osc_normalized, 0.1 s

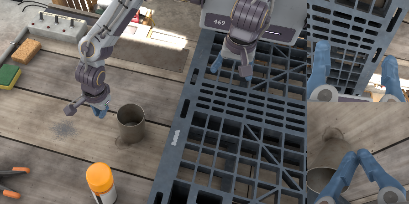R 412 -367 130, 0 0 -100, -26 -97 0, 0. L 311 -25 321, 0 0 -100, 0 -100 0, 72. Base. Camera 877 -64 926, -56 -16 -81, -29 96 0

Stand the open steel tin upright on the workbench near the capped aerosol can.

[-0.031, 0.019, 0.033, 0.000, 0.000, 0.000, 0.58, 0.000, 0.000, 0.000, 0.000, 0.000, 0.000, -1.00, 0.000, 0.000, 0.000]
